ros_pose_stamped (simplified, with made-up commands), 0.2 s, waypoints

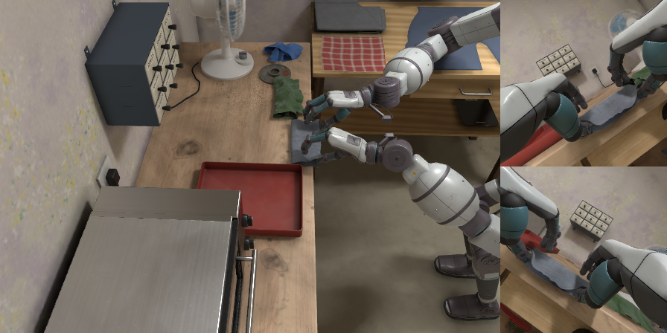R 717 -114 853, 69 14 -71, 69 16 70, 35, tips 21 30 153, 30 87 155, 6 84 154. L 719 28 854, 69 -15 -71, -69 15 -71, 36, tips 21 -29 153, 30 -86 155, 6 -86 154. Base. Camera 791 1004 1855, 9 -67 -74, -100 -9 -4
right_pose: {position: {x: 0.7172, y: -0.1143, z: 0.8528}, orientation: {x: 0.579, y: 0.721, z: 0.294, w: 0.242}}
right_gripper: {position: 0.0353}
right_thumb: {thumb_x: 0.0210, thumb_y: 0.0298, thumb_z: 0.1529}
right_index: {index_x: 0.0300, index_y: 0.0870, index_z: 0.1550}
right_middle: {middle_x: 0.0058, middle_y: 0.0840, middle_z: 0.1542}
left_pose: {position: {x: 0.7191, y: 0.0281, z: 0.8544}, orientation: {x: -0.581, y: 0.719, z: -0.298, w: 0.239}}
left_gripper: {position: 0.0362}
left_thumb: {thumb_x: 0.0213, thumb_y: -0.0294, thumb_z: 0.1533}
left_index: {index_x: 0.0298, index_y: -0.0856, index_z: 0.1551}
left_middle: {middle_x: 0.0057, middle_y: -0.0864, middle_z: 0.1543}
base: {forward: 0.0000, left: 0.0000, turn_left: 0.000}

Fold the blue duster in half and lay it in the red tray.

right_pose: {position: {x: 0.7109, y: -0.1138, z: 0.8555}, orientation: {x: 0.579, y: 0.721, z: 0.294, w: 0.242}}
right_gripper: {position: 0.0366}
right_thumb: {thumb_x: 0.0214, thumb_y: 0.0297, thumb_z: 0.1531}
right_index: {index_x: 0.0296, index_y: 0.0866, index_z: 0.1542}
right_middle: {middle_x: 0.0055, middle_y: 0.0865, middle_z: 0.1543}
left_pose: {position: {x: 0.7123, y: 0.0275, z: 0.8566}, orientation: {x: -0.581, y: 0.719, z: -0.297, w: 0.239}}
left_gripper: {position: 0.0363}
left_index: {index_x: 0.0300, index_y: -0.0865, index_z: 0.1542}
left_middle: {middle_x: 0.0056, middle_y: -0.0871, middle_z: 0.1543}
base: {forward: 0.0002, left: -0.0001, turn_left: 0.000}
